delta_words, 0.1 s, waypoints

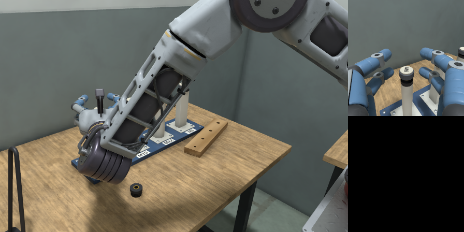R -178 307 674, -28 0 96, 96 -1 28, 46, tips 18 -31 147, 18 31 147, -18 31 146, -18 -31 146. Base. Camera 1261, 2 44 90, 100 -6 0

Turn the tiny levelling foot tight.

R up 18 tipnear 8 cw 1 tipleft 2t500500500i500500500m500500500r500500500 B500500500
